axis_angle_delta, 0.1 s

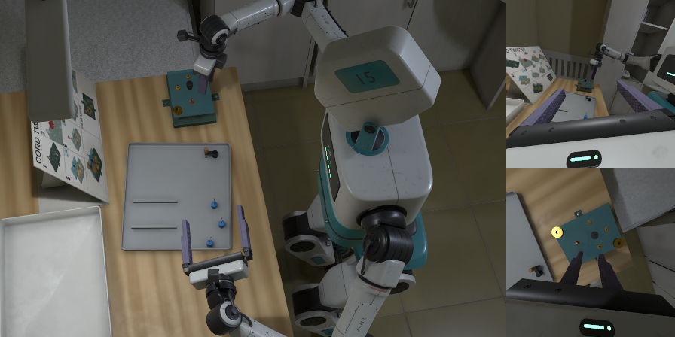R 423 -409 98, 9 -5 -99, -47 -88 0, 38. L 438 108 259, 2 -99 -10, -94 -6 33, 128. Base. Camera 491 847 1814, -9 -49 -87, -99 10 5

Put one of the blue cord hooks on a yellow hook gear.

right position: -0.2 5.0 0.1; rotation: -0.09 -0.31 0.95 8.4; gripper: 3.4
left position: 0.0 0.0 0.0; rotation: 0.13 -0.26 0.96 0.2
base: 0.0 0.0 0.0
